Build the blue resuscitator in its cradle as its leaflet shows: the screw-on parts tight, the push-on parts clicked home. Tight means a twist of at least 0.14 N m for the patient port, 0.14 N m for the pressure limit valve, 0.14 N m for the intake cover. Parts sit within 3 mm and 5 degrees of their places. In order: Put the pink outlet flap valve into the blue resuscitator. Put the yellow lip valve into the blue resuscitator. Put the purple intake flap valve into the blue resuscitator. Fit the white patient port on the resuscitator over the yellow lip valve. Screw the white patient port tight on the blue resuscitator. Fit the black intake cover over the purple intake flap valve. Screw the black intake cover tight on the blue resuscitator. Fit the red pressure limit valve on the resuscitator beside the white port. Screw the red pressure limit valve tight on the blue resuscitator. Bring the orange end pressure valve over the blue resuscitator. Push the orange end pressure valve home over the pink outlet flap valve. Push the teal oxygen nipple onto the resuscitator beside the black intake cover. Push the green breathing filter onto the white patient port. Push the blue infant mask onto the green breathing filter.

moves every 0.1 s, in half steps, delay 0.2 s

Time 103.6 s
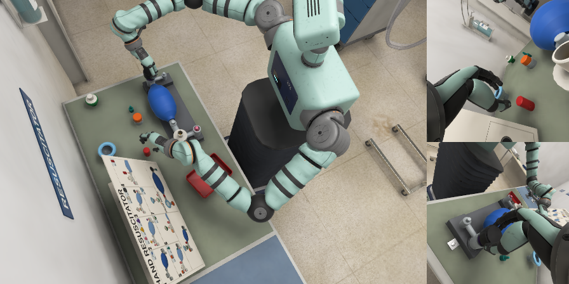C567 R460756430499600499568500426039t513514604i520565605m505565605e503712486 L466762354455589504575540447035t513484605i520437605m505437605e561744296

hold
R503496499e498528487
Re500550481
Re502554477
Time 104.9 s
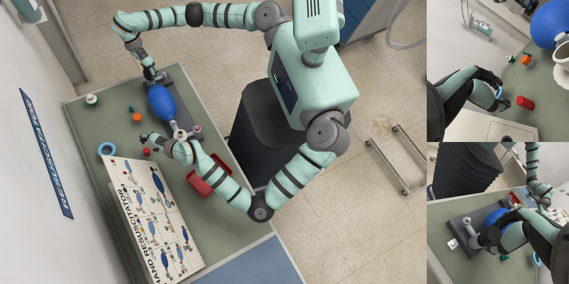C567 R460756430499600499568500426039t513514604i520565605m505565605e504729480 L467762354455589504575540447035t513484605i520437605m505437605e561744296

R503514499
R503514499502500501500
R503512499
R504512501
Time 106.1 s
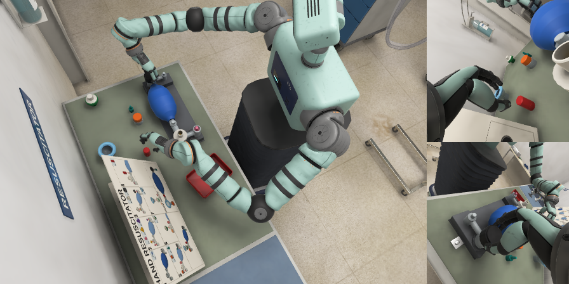C567 R460763430500600501568501427038t513514604i520564605m505565605e505733478 L467762354455589504575540447035t513484605i520437605m505437605e561744296

R504500501500592500500e548552538
R501500503500604500500
R502500501500608500500e555548537
R502502501500610500500
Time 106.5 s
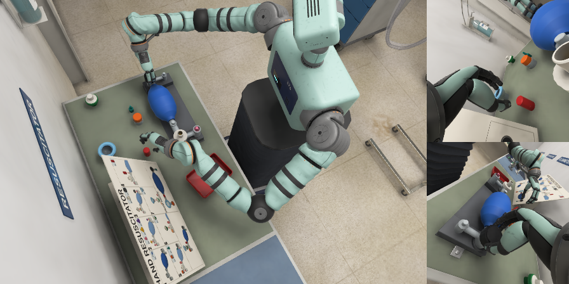C567 R460763430500600501520501402038t513514604i520564606m504565605e512740484 L467762354455589504575540447035t513484605i520437605m505437605e561744296

R502502501500610500500e544532524
R502500501501608503500e532526511
R502500501501610503500
R502502501500610500500e504518482
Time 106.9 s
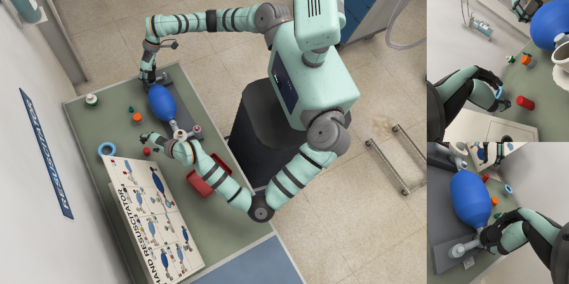C567 R460763430501600501442502419038t513514604i520564606m504565605e522748491 L467762354455589504575540447035t513484605i520437605m505437605e561744296

R502502501500608500500
R502500501499606502500e484524439
R502500501499600502500 L502498501
R502500501502584501500
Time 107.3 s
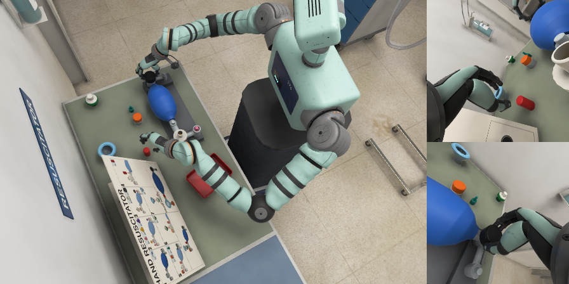C567 R460763430501600500401501487038t513514604i520564606m505565605e523752488 L467762354455589504575540447035t513484605i520437605m505437605e561743296

R503500499502550501500
hold
hold
hold
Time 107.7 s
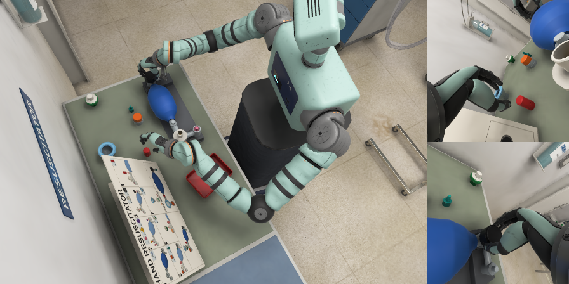C567 R460763430500600499407501536038t513514604i520564606m504565605e522758473 L467762354455589504575540447035t513484605i520437605m505437605e561744296

R502496501500500500500
hold
hold
hold
R502500501500502500500t501517497i499492499m501492498
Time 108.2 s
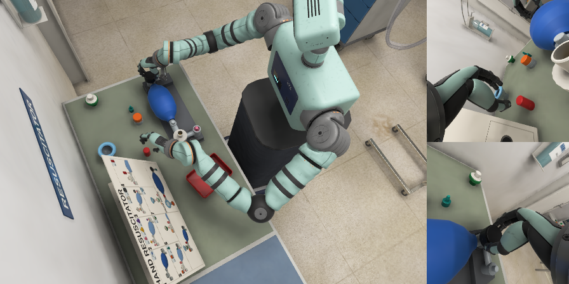C567 R460763430500600499407500536038t513514604i520564606m504565606e522758472 L467762354455589504575540447035t513484605i520437605m505437605e561744296

R502500501500504500500t500507499i500497499m500497499
Rt500499500i500501500m500501500
R503500499500496500500i500501500
R503500499501466498500t500498500i500502500m500502500
R502498501501432498500t500498500i500502500m500502500
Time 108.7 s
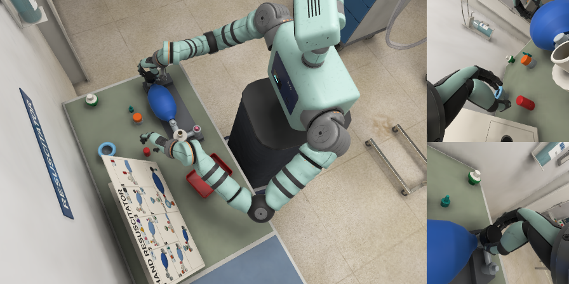C567 R460763430500600499407500537040t513513604i521565605m505566605e522758472 L467762354455589504575540447035t513484605i520437605m505437605e561744296

R503496503500408500500t500496500i500505500m500504500
R503494503497396501500t500494500i500506500m500505500
R502494501498392499500t500496500e516480550
R502494501498390499500i499502500m501502500
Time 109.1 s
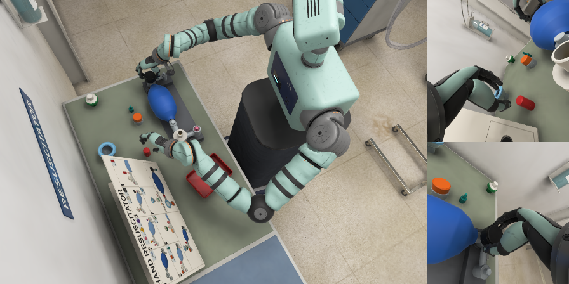C567 R460764430501600501401502484047t513509605i521569606m505569606e523750490 L467762354455589504575540447035t513484605i520437605m505437605e561744296

R501494498497390501500e490484509
R501496498497392501500
R501496498498392499500t500501500e462476476
R502494501498392499500
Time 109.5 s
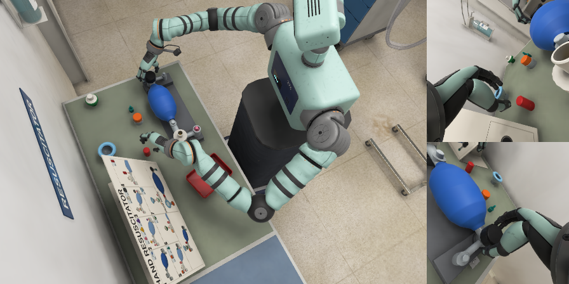C567 R460764430501600501445502416053t513506605i520572606m505572606e522746493 L467762354455589504575540447035t513484605i520437605m505437605e561744296

R503494499498392499500
R503494499498394499500e443456446
R503494499500402500500
R503494497500418500500
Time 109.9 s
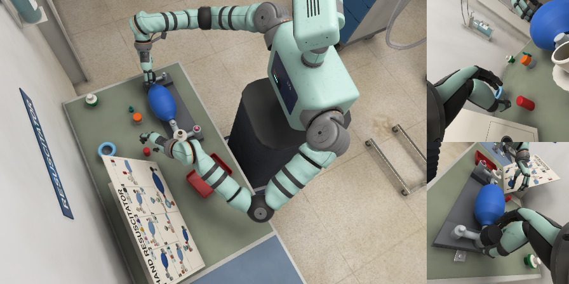C567 R460764430501600501514501401053t513507605i520572606m506572606e514740487 L467762354455589504575540447035t513484605i520437605m505437605e561744296

R503494499500452500500
R504496499500484500500
hold
hold
